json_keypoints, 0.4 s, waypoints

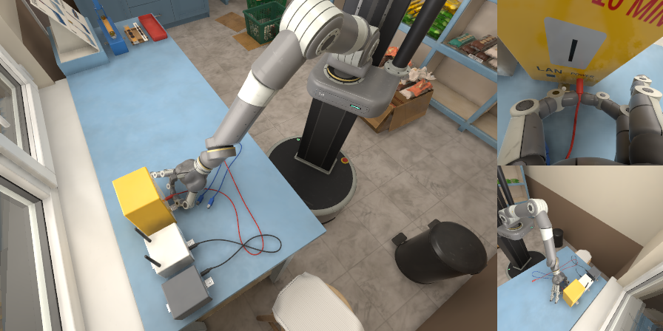R 716 -317 781, 56 -44 -70, -42 -88 21, 0, tips 0 -14 156, 30 102 174, 0 9 158, -30 107 171. Camera 896 117 1561, -46 -29 -84, -53 85 0
{"arm": {"points": [649.3, -264.2, 865.3, 720.6, -307.9, 778.7, 712.2, -325.5, 782.9], "thumb": [0.0, -13.9, 156.4], "index": [30.3, 101.9, 174.0], "middle": [0.0, 9.1, 157.6], "ring": [-30.3, 106.8, 171.1]}}

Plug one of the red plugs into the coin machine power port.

{"arm": {"points": [647.9, -263.0, 867.1, 719.6, -306.5, 780.7, 711.1, -324.2, 784.9], "thumb": [0.0, -1.1, 150.0], "index": [30.3, 107.8, 169.6], "middle": [0.0, -9.5, 146.9], "ring": [-30.3, 108.2, 170.5]}}
